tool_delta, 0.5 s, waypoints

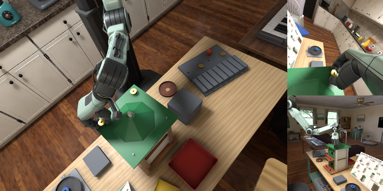R -266 575 248, 0 100 0, -99 0 -14, 21, tips 21 37 148, 31 76 151, 7 77 150, -13 51 67. Base. Camera 915, -15 85 51, 98 18 0

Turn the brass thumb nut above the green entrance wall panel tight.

R500500500500500411507t500496500i500503499m500503499r500499502 B500500500
